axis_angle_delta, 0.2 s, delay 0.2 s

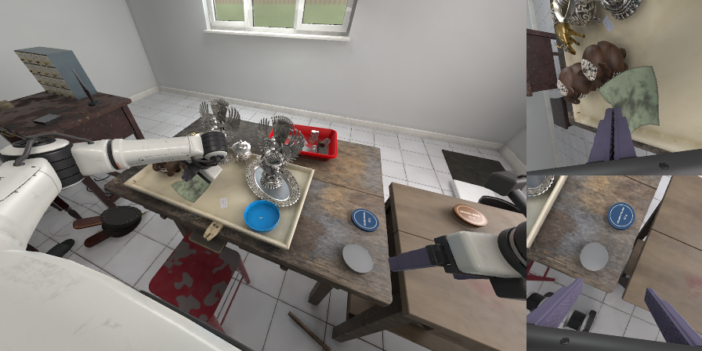R 390 -214 167, 25 6 -97, 26 -97 0, 106. L 472 461 90, 8 67 -74, 2 -75 -67, 2. Camera 146 32 545, 67 28 -69, 38 -92 0

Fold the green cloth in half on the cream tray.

right position: 0.0 0.0 0.0
left position: -0.1 -0.6 1.6; rotation: 1.00 -0.07 -0.01 17.4; gripper: 0.1
